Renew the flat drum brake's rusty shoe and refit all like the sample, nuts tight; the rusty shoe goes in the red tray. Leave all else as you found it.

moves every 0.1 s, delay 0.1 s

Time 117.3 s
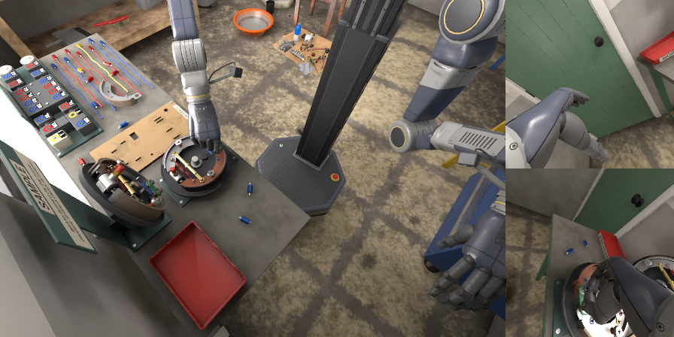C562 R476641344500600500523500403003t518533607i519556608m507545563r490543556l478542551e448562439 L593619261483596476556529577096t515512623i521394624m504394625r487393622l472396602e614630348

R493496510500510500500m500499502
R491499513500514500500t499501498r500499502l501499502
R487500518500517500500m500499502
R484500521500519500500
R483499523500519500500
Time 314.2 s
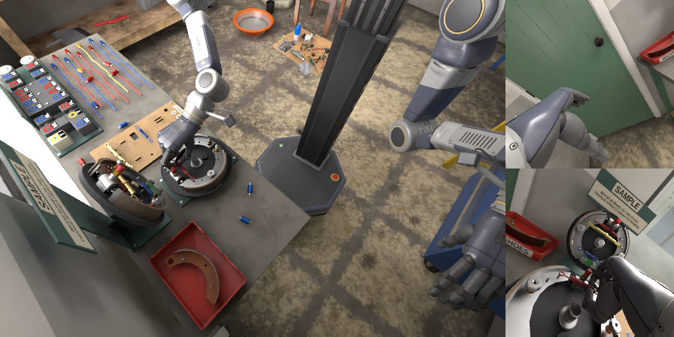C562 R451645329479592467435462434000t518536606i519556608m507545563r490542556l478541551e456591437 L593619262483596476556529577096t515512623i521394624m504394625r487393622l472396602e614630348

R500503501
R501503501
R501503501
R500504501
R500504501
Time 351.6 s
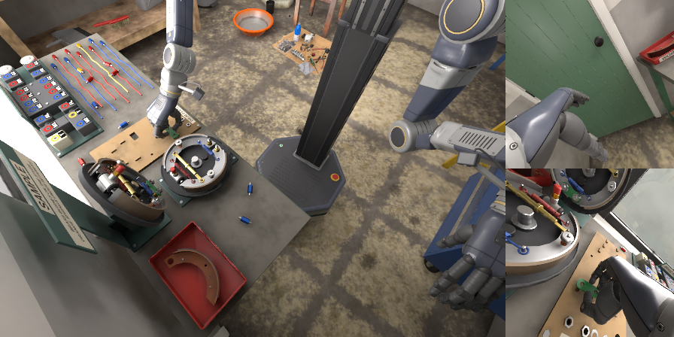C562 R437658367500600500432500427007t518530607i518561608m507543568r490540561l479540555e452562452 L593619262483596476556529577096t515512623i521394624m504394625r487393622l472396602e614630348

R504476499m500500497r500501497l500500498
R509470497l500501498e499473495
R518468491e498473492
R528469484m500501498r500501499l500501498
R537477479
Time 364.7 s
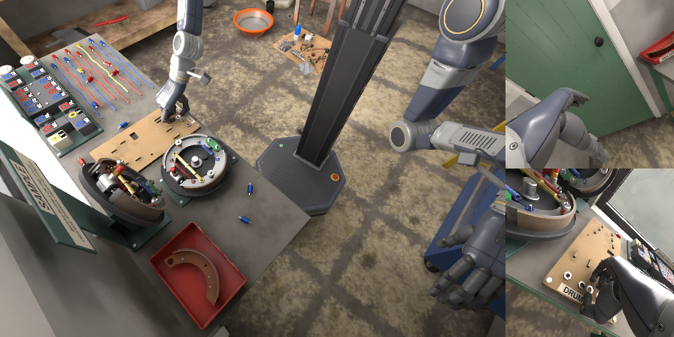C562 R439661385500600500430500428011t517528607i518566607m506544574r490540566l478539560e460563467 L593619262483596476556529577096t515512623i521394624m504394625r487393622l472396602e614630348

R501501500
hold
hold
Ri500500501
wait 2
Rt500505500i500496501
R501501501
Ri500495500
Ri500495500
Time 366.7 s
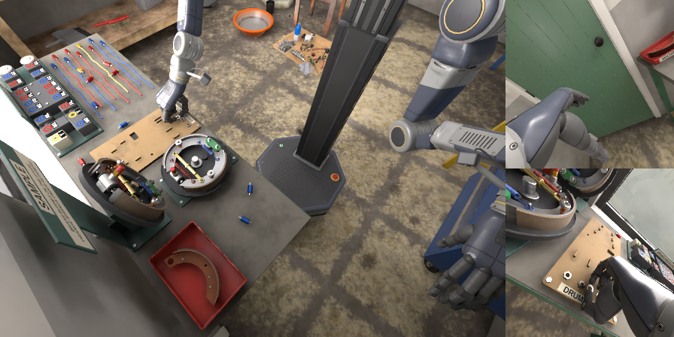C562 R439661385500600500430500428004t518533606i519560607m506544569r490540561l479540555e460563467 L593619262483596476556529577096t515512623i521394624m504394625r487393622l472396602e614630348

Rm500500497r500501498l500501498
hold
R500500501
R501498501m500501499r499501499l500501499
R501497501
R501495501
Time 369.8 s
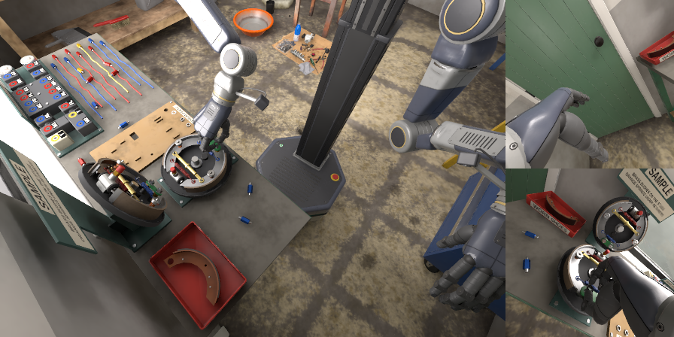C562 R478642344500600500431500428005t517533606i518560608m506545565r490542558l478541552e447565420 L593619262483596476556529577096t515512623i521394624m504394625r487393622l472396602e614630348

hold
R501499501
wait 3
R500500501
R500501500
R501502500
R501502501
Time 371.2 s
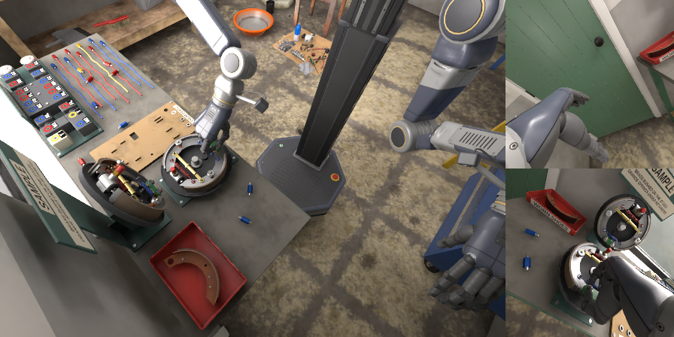C562 R478644344500600500431500428005t517533606i518560608m506545565r490542558l478541552e447567420 L593619262483596476556529577096t515512623i521394624m504394625r487393622l472396602e614630348

R500503501
R500503501
hold
hold
R501500500
hold
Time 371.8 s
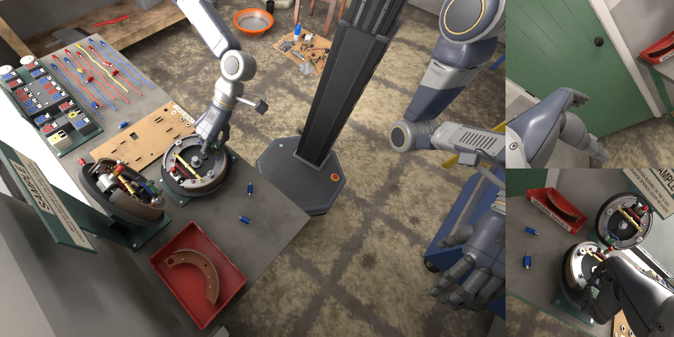C562 R478645344500600500431500428005t517533606i518560608m506545565r490542558l478541552e448568420 L593619262483596476556529577096t515512623i521394624m504394625r487393622l472396602e614630348

hold
hold
Rt500501499i500498499
Rt500499500i500499500
Rt500498500i500502500
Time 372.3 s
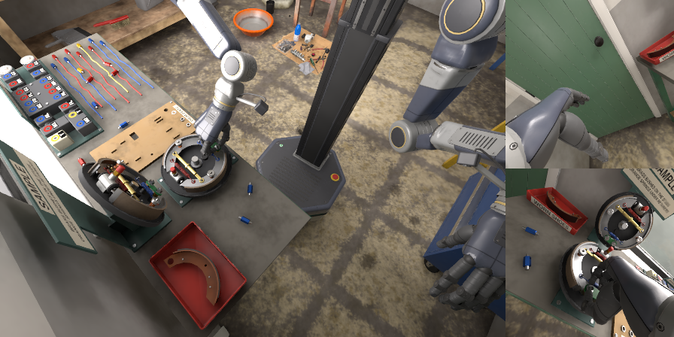C562 R478645344500600500431500428005t517533606i518560608m506545565r490542558l478541552e448568420 L593619262483596476556529577096t515512623i521394624m504394625r487393622l472396602e614630348

Rt500497500i500503500
Rt500496500i499506500m500500502r500500501l500499501
Rm500499505r500499504l500498503
Rm500500506
Rm500500506l501499505
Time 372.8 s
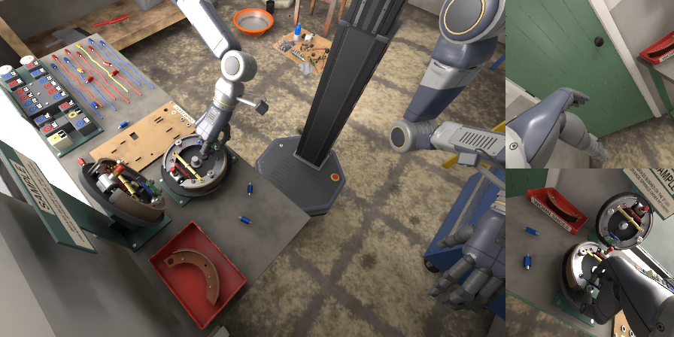C562 R478645344500600500431500428011t517528606i517565608m506544567r490541559l478540553e448568420 L593619262483596476556529577096t515512623i521394624m504394625r487393622l472396602e614630348

R500499501m500500505r500500502
Rm500500502r500500502l501500504e500497498
R500495501m500500502r500500502l500500502
R501488501m500500501r500500502
R496484506r500500502l500500501
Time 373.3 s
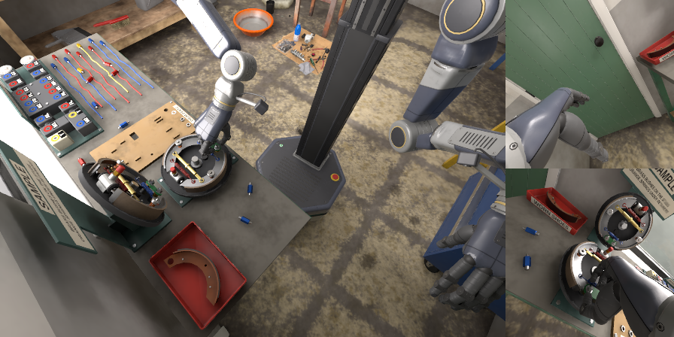C562 R478645344500600500431500428012t518528606i517566608m506544573r490541563l479539559e447567419 L593619262483596476556529577096t515512623i521394624m504394625r487393622l472396602e614630348

R488484515e498482521
R479489525e499478535
R471495533r500499501e503480546
R466498538e508480554
R465500540e513480553
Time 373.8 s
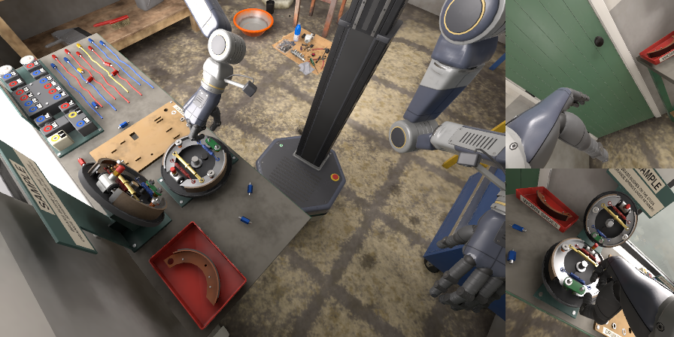C562 R469638353500600500431500428012t518528606i517566608m506544574r490541565l478539560e447558434 L593619261483596476556530577096t515512623i521394624m504394625r487393622l472396602e614630348

R465500540e517478548
R465499540e520476543
R465501540e520475535
R465504540e520479530
R468511537e516490523
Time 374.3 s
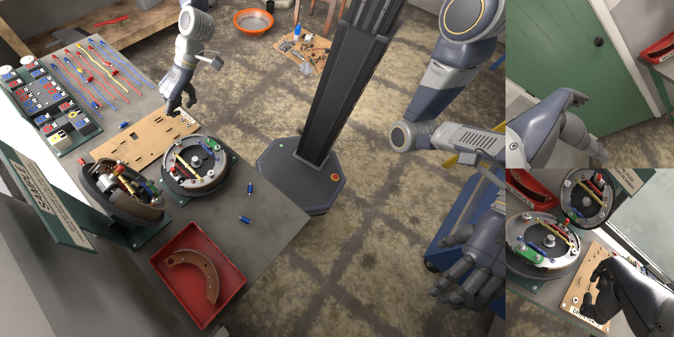C562 R449639375500600500431500428012t517528606i517566608m506544574r490540566l478539560e456545460 L593619262483596476556530577096t515512623i521394624m504394625r487393622l472396602e614630348

R472520532e510502516
R479525524e505514512
R487527515e501523507
R494524508e500524505
R499519503e499519502
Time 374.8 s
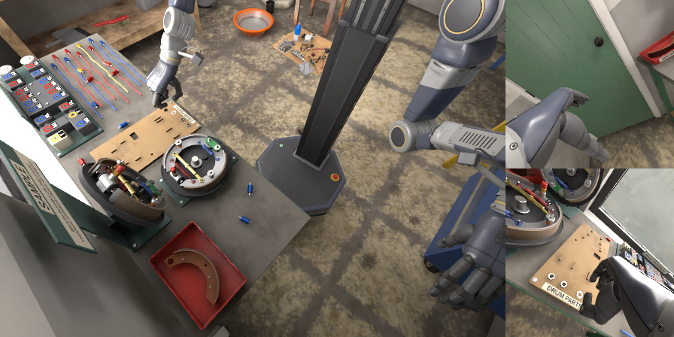C562 R435650390500600500431500428012t517528606i517566608m506544574r490540566l478539560e461548468 L593619262483596476556530577096t515512623i521394624m504394625r487393622l472396602e614630348

R501511501e500512502
Re500507500
hold
hold
R501500501
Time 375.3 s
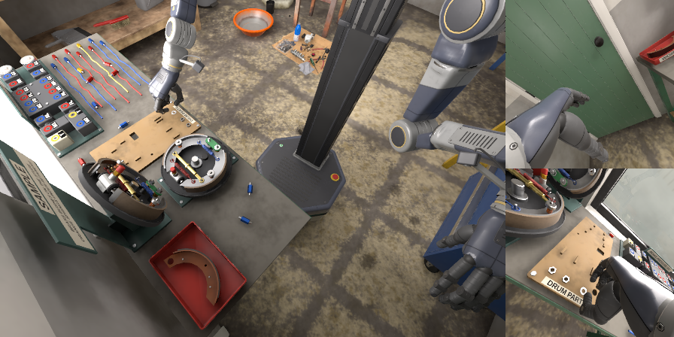C562 R435655390500600500431500428012t517528606i517566608m506544574r490540566l478539560e461554469 L593619262483596476556530577096t515512623i521394624m504394625r487393622l472396602e614630348

hold
hold
hold
R501506500
R501513500
R501512500
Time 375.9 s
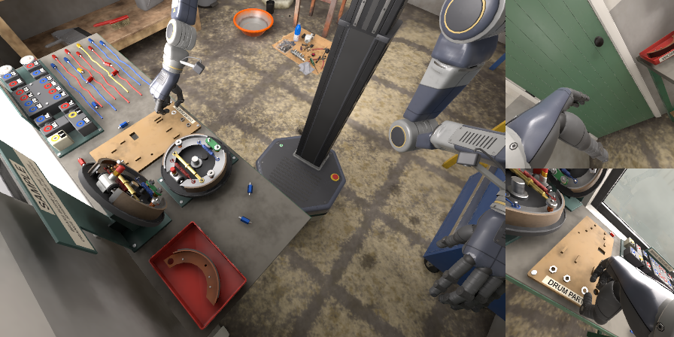C562 R435657390500600500431500428012t517528606i517566608m506544574r490540566l478539560e461555470 L593619262483596476556529577096t515512623i521394624m504394625r487393622l472396602e614630348

R501508500
R501506500
R501505500
hold
hold
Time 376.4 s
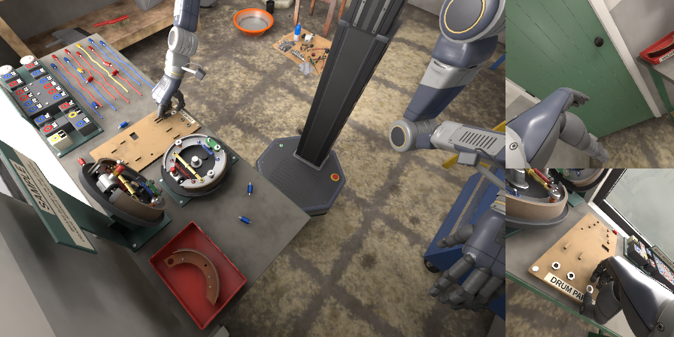C562 R435661390500600500431500428012t517528606i517566607m506544574r490540566l478539560e462561470 L593619262483596476556529577096t515512623i521394624m504394625r487393622l472396602e614630348

hold
R502501500
hold
Ri500500501
Rt500501500
hold
Rt500504500i500496501
Rt500505500
R502501500i500496500
Ri500495500
hold
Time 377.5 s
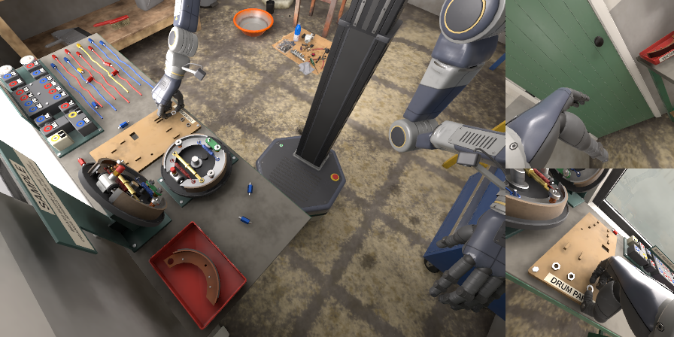C562 R435661390500600500431500428006t517532606i518563607m506544574r490540566l478539560e462561470 L593619262483596476556529577096t515512623i521394624m504394625r487393622l472396602e614630348

Rt500501500i500496501
Rt500499499i500499499
Rt501502498i501498498m500500497r500500497l501500497
hold
Rt500503499i500497500m500500497r500500497
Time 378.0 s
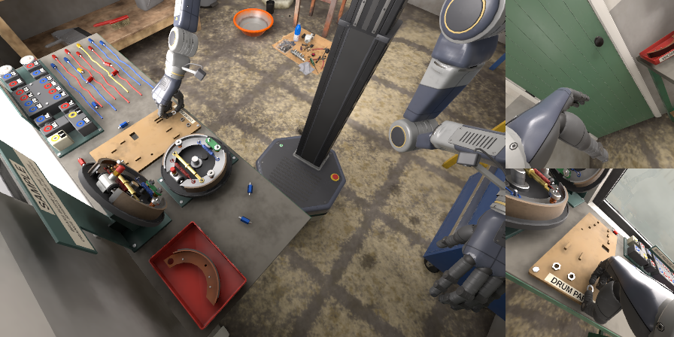C562 R435661390500600500431500428005t517532606i518560607m506544573r490540565l479539559e462561470 L593619262483596476556529577096t515512623i521394624m504394625r487393622l472396602e614630348

Rm500500497r500500497l501500498
R501499500m500500497l500500498
R501499501t500503499m500500497r500500497l500500498
R501498501i501496499m500500497r500501497l500500498
R501496501
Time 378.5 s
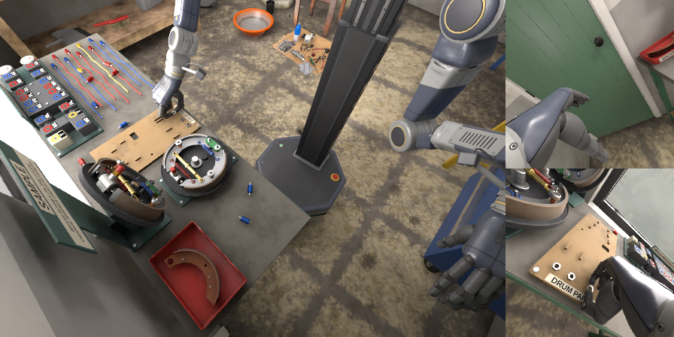C562 R435661390500600500431500428004t518533606i518560608m506544568r490540561l479539555e462561470 L593619262483596476556529577096t515512623i521394624m504394625r487393622l472396602e614630348

R501493500t500504498i501495498m500500497l500501498
R501492500
R501494500m500501499r500501499
hold
hold
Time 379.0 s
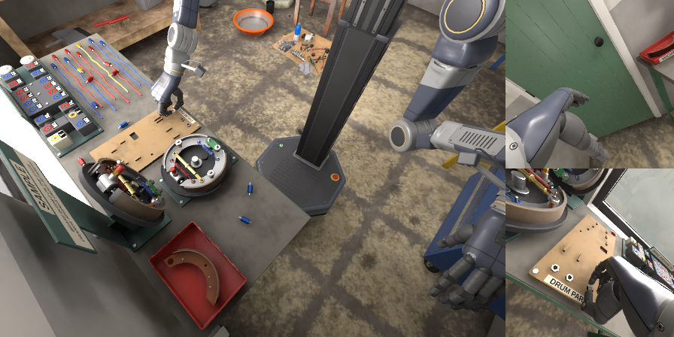C562 R435659390500600500431500428004t518533606i518560608m506544564r490541558l478540553e461558470 L593619262483596476556529577096t515512623i521394624m504394625r487393622l472396602e614630348

Rr500501499l500501499
R501498500
R502489500
R503479498e498477497
R506470495e497469492
R511466489
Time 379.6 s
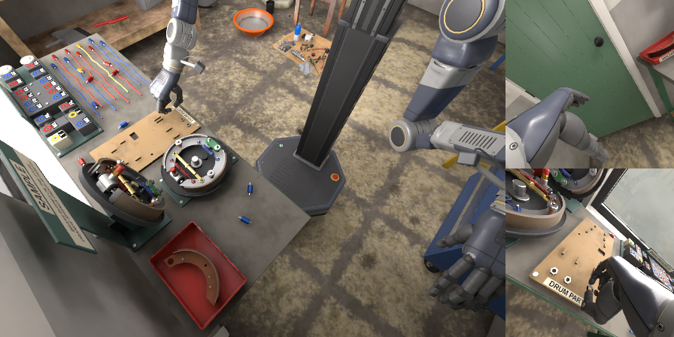C562 R436654390500600500431500428005t518533606i518560608m506545565r490542557l478541552e461553469 L593619262483596476556529577096t515512623i521394624m504394625r487393622l472396602e614630348

R519467480
R526473472
R530482467e487503479
R533491464e482514474
R534497463e480521466
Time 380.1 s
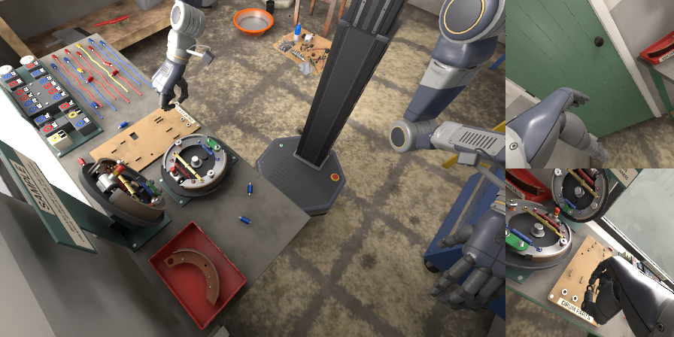C562 R446639378500600500431500428005t518533606i518560608m506545565r490542557l478541552e458544462 L593619262483596476556529577096t515512623i521394624m504394625r487393622l472396602e614630348

R534499463e480523462
R533499464e482521458
R531499467e486519456
R527500472e491518459
R522502477e494515466
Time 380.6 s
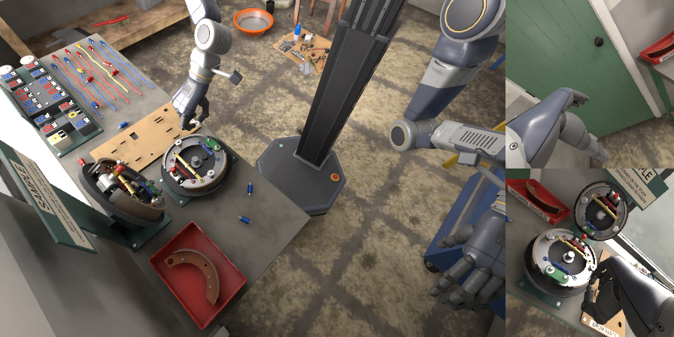C562 R464638358500600500431500428005t518533606i518560608m506545565r490542557l478541552e448555441 L593619261483596476556530577096t515512623i521394624m504394625r487393622l472396602e614630348

R515504484
R510507491
R505507496
R501506499
Rt501503499i501495497
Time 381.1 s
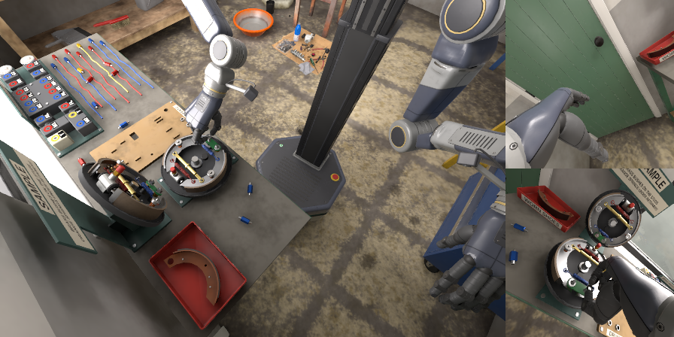C562 R472641350500600500431500428005t518533606i518560608m506545565r490542557l478541552e447563429 L593619262483596476556530577096t515512623i521394624m504394625r487393622l472396602e614630348

hold
hold
hold
hold
hold
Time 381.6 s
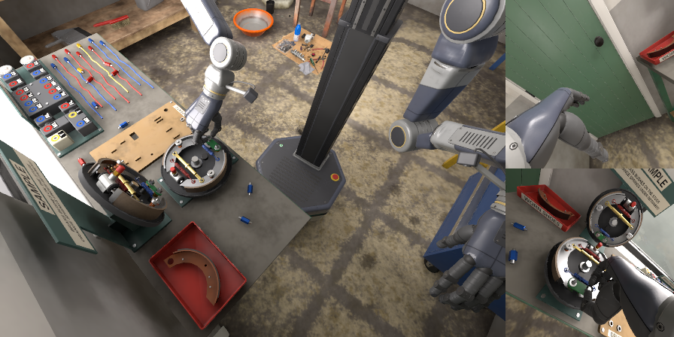C562 R472642350500600500431500428005t518532607i519559607m506545565r490542557l478541552e447563429 L593619262483596476556529577096t515512623i521394624m504394625r487393622l472396602e614630348

hold
R500501501
hold
R500502501t499505498
R500502501
R501502501
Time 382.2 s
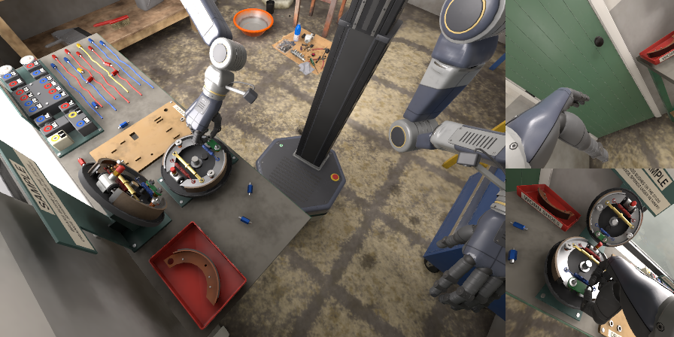C562 R472642350500600500431500428005t518532607i519559607m506545565r490542557l478541552e447563429 L593619262483596476556529577096t515512623i521394624m504394625r487393622l472396602e614630348

R501502500
R501502500
R500503501
R500503501
R501503501
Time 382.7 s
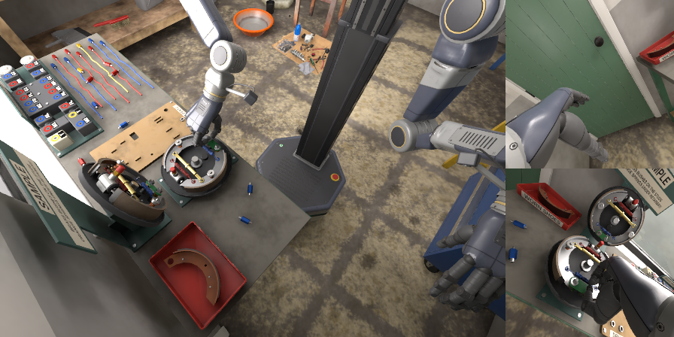C562 R472644350500600500431500428005t517532607i519559607m506545565r490542557l478541552e447564429 L593619262483596476556529577096t515512623i521394624m504394625r487393622l472396602e614630348

R501502501
R500502501
hold
hold
hold
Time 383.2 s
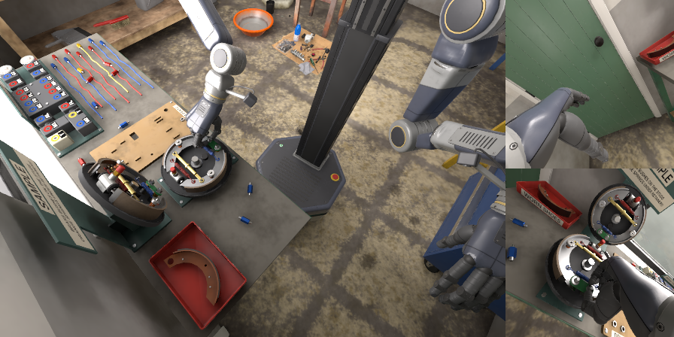C562 R471645350500600500431500428005t517532607i519559607m506545565r490542557l478541552e447565429 L593619262483596476556529577096t515512623i521394624m504394625r487393622l472396602e614630348

Rt500502499i500498500
Rt500499500i500499500
Rt500498500i500502500
Rt500497500i500503499
Ri499504500m500500501r500500501l500499501
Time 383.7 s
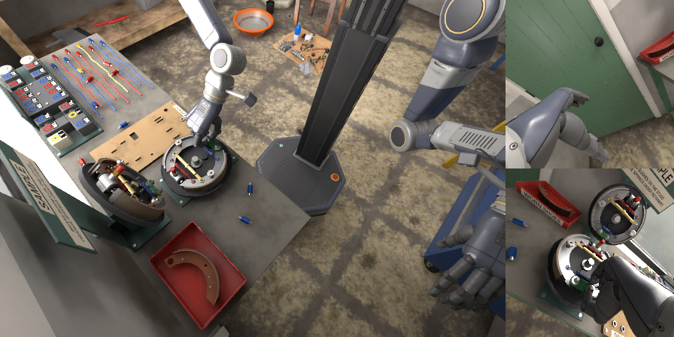C562 R471645350500600500431500428006t517531607i518559608m506545565r490542557l478541552e447565429 L593619262483596476556529577096t515512623i521394624m504394625r487393622l472396602e614630348

R501499500i499503500m500499505r500500502l501498503
Rm500500506r500498506
Rt500500499m500500506l501499505
Ri500501500m500500505r500500504
R501499501r500500503l500500503
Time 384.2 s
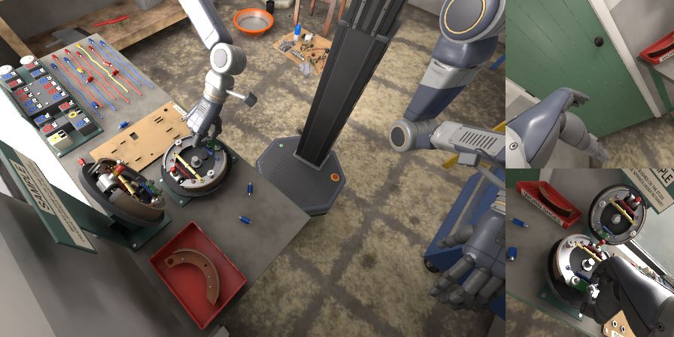C562 R472645350500600500431500428010t517529607i518564607m506544570r490540562l479539555e447565429 L593619262483596476556529577096t515512623i521394624m504394625r487393622l472396602e614630348

R501495501l500500502
R501489501r500500502l500500502e499491499
R497486505e499486505
R491484511e501484515
R484487520e503481527
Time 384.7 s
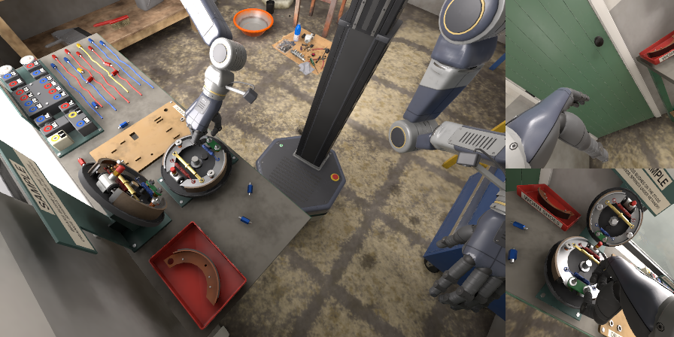C562 R471642350500600500431500428010t517529606i518564607m506544574r490541566l479539559e447562430 L593619262483596476556529578096t515512623i521394624m504394625r487393622l472396602e614630348

R477494528e506479538
R472499534m500500501e511481543
R470500536e514480545
R470503537500501500500e516481540
R470507536
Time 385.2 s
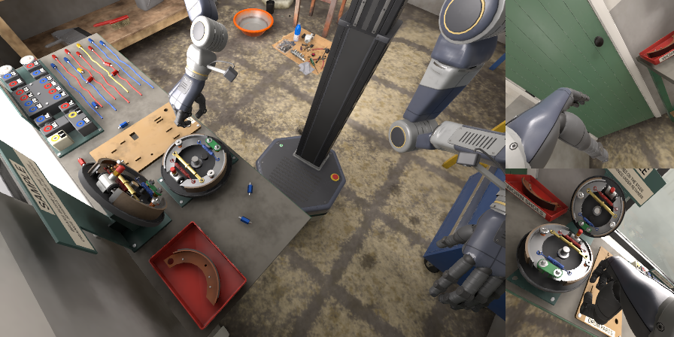C562 R458639365500600500431500428010t517529606i518564607m506544574r490541566l479539560e451552451 L593619262483596476556530577096t515512623i521394624m504394625r487393622l472396602e614630348

R473514533
R478521527
R485525519
R492525510
R497521505
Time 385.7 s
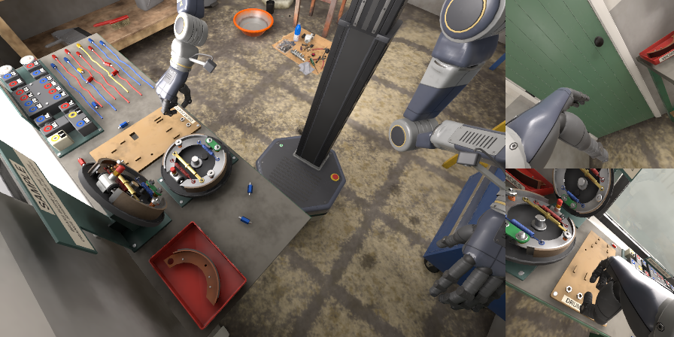C562 R444647381500600500430500428010t517529606i518564607m506544574r490541566l479539560e458552465 L593619262483596476556529577096t515512623i521394624m504394625r487393622l472396602e614630348

R499515502
R501509501
hold
hold
hold
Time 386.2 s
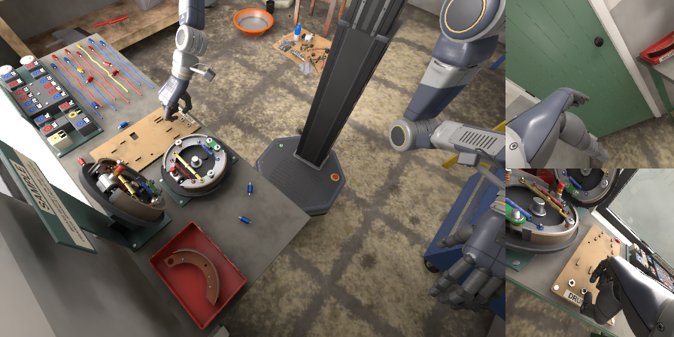C562 R443655382500600500430500428010t517529606i518564607m506544574r490541566l479539560e459559466 L593619262483596476556529577096t515512623i521394624m504394625r487393622l472396602e614630348

hold
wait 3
R500506501500497500500
R500512501500495500500
R500512500500495500500
R501509500500497500500
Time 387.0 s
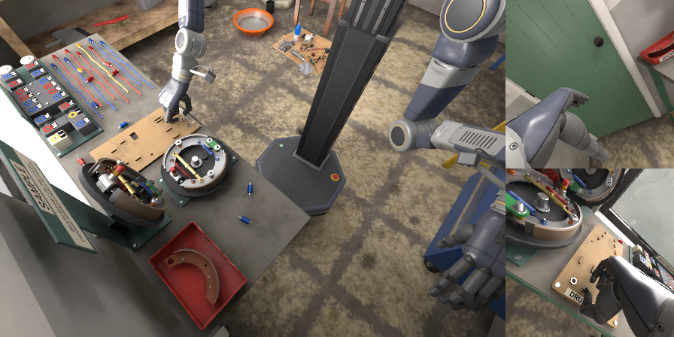C562 R443658382500600500434500425010t517529606i518564607m506544574r490541566l479539560e459560466 L593619262483596476556529577096t515512623i521394624m504394625r487393622l472396602e614630348

R501507501
R500505501
hold
R501500500
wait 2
Ri500500501
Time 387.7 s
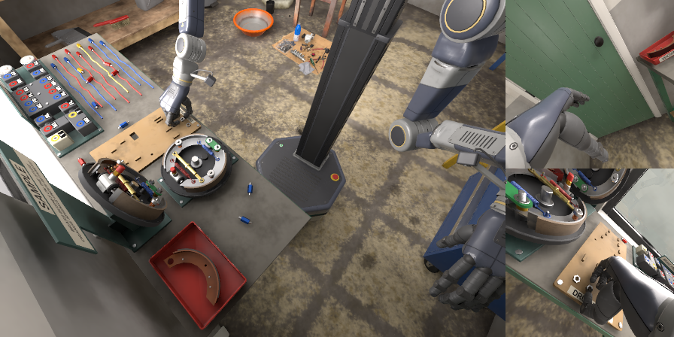C562 R443661382500600500435500424010t517529606i518564607m506544574r490541566l479539560e459563465 L593619262483596476556529577096t515512623i521394624m504394625r487393622l472396602e614630348

Rt500504500i500496501
Rt500505500
Ri500495500
R501501501i500495500
Ri500495500
Rt500497500i500499500
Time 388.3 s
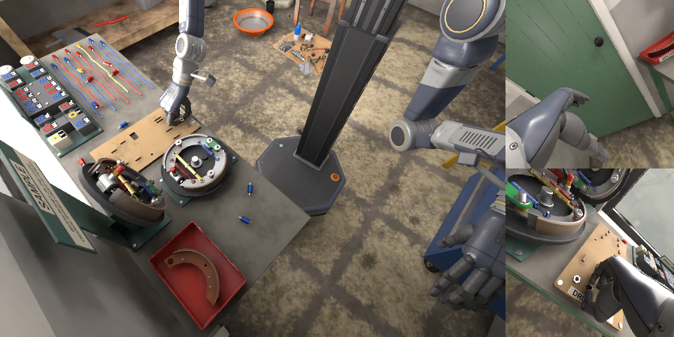C562 R443661382500600500435500424003t517534606i518559608m506544574r490541566l479539560e459563465 L593619262483596476556529577096t515512623i521394624m504394625r487393622l472396602e614630348

Rt501500499i501498499m500500499r500500499l500500499
Rt501504497i501497497m500500497r500500497l500500497
Ri501495497l501500497
R501500500t500505498i500494498m500500497r500500497
Ri501494498m500500497r500500497l501501498
